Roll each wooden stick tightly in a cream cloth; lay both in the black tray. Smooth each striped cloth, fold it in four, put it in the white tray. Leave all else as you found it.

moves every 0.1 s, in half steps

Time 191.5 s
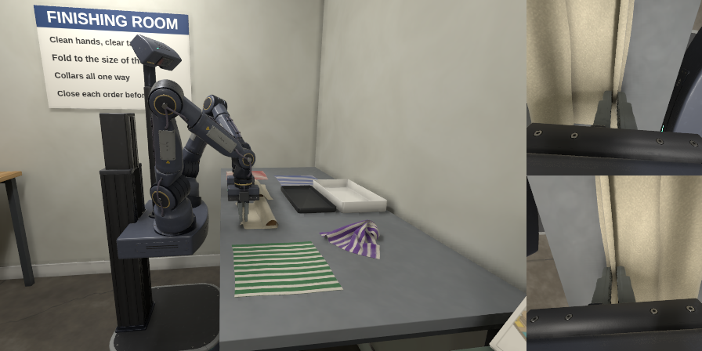C513 R484597494500600500599500514007e429491463 L479597533500600500401500486008e444495589

R514476504 L511476502502498499500
R518476504500500500500 L516476503
R520480504499500504500 L520480504501500502500
R525482504498500505500 L525482506499500504500
R530482507498500507500 L530482507498500507500
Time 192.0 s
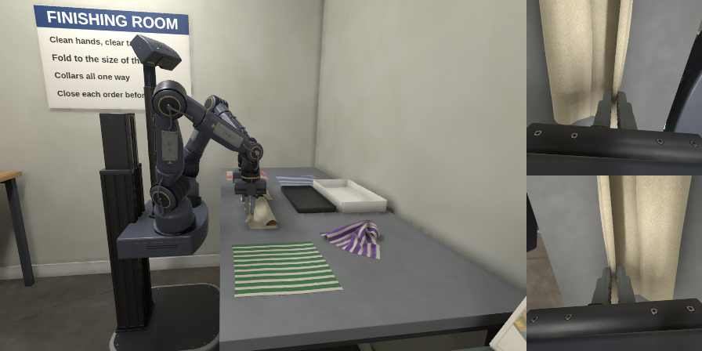C513 R489592494498600499599502514007e432492463 L484592534498600500401498485008e445495590

R532486506498500507500 L530486507498500507500
R532490506498500507500 L532492506498500507500
R532492506499500509500 L532494506499500509500
R532494506499500511500 L532494506499500511500
R529496505499500509500 L532496506499500509500
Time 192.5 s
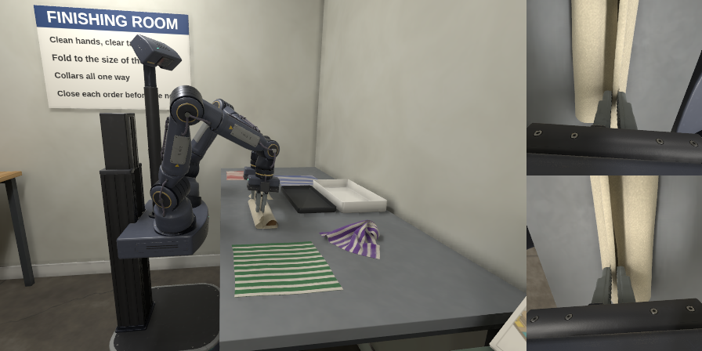C513 R499589496489599498598511514007e444495461 L494589535489599499402489486008e452499590

R527498506499500509500 L527496506499500509500
R523498505498500507500 L523496505498500507500
R522498503498500507500 L521500506498500507500
R520498504498500507500 L519498506498500507500
R518498504 L518498504500500506500
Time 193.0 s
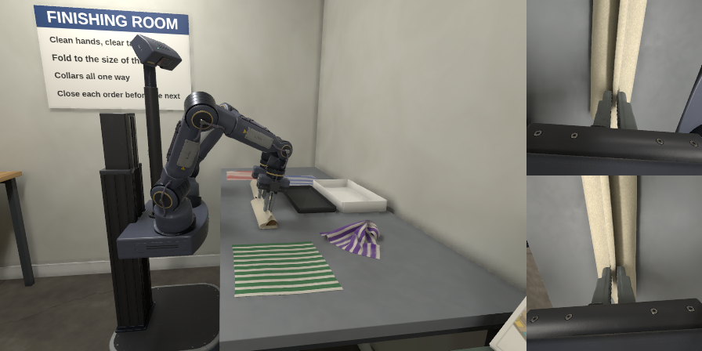C513 R506589497482598497597519514007e454500462 L500589537482598497403481486008e458504590

R514498504499500504500 L514498504499500504500
R510498503 L510500503
hold
L501498502500500500500
hold
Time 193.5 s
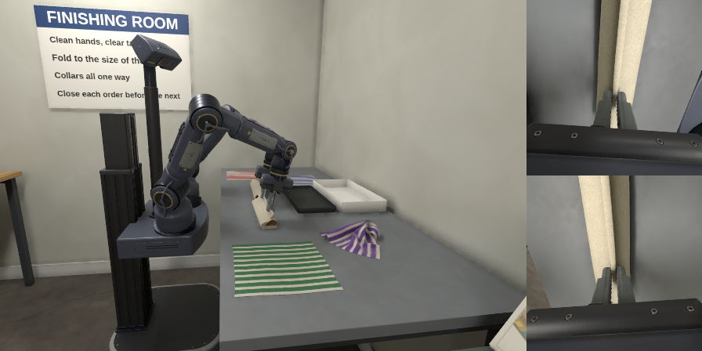C513 R508589497480598497597520514007e457501462 L503589537480598497403480486008e460506589

hold
R503494501499500503500 L501496502501500502500
R504492501 L503494501499500504500
R505490502499500504500 L505492502499500504500
R507490502498500507500 L505490502499500504500
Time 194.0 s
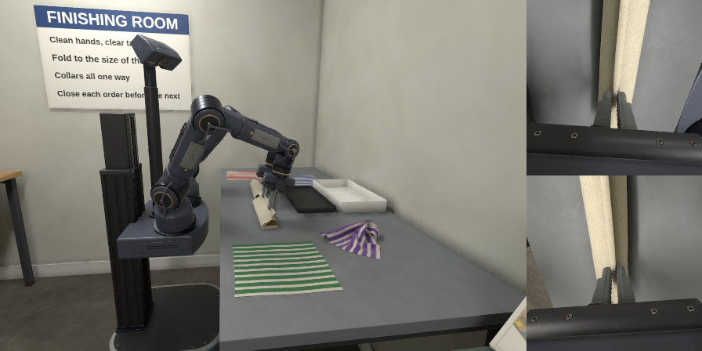C513 R510587497477597497596523514007e459502463 L504588537477597497404477486008e461507589

R507488502 L508488504498500505500
R507488502499500504500 L510488503498500507500
R507488502500500506500 L507486502
R509488501498500507500 L507488502499500504500
R508488504498500505500 L508488504500500506500
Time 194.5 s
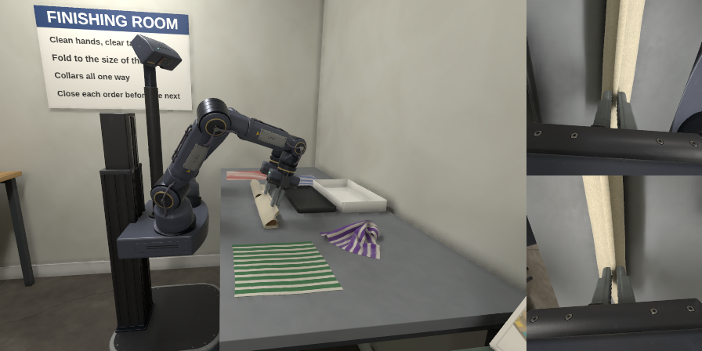C513 R512584498472596496595529514007e463504464 L506585537472596496405472486008e464509588

R508488504499500504500 L508490504500500506500
R507490502 L507490502
R504492501499500503500 L505492502499500503500
hold
hold
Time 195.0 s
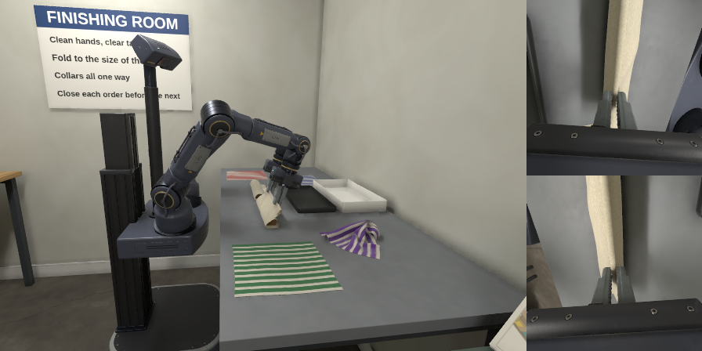C513 R514583498469595495594531514007e466505465 L508583537469595495406469486008e466511587

hold
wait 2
R503502501501500502500 L501502502501502502500
R505506502499500504500 L505504502499502504500
R507510502498502507500 L508508504499500504500
R508510504498502507500 L508510504499500504500
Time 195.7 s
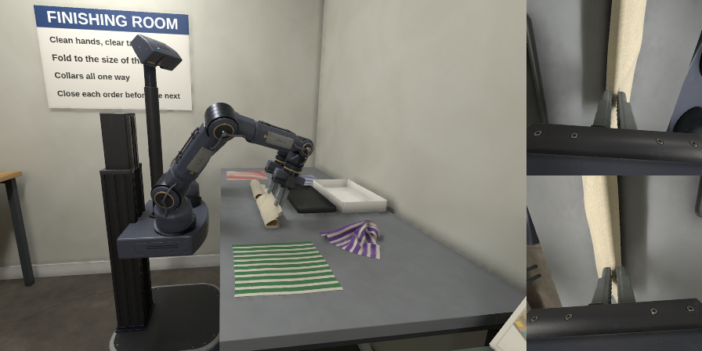C513 R515584498466594495593534513007e468507465 L509584538467594495407466487008e467513587

R507512502500500506500 L508514504498500507500
R507514502500498506500 L506516504499500509500
R505516502498500507500 L505516502499500509500
R503518501498500507500 L503518503500500506500
R502518499 L501518502499500504500
